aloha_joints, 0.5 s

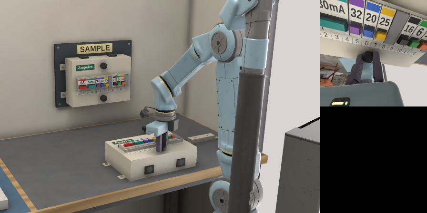R joints 3 2 -9 128 -15 58 142, 380 -67 85, 0 0 -100, 18 -98 0, 23. Torso joints 393. Base. Camera -511 980 621, 63 -72 -28, -75 -66 4
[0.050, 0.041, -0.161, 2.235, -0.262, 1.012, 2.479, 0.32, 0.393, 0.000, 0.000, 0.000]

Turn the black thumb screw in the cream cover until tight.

[0.054, 0.043, -0.164, 2.235, -0.260, 1.008, 2.472, 0.53, 0.393, 0.000, 0.000, 0.000]
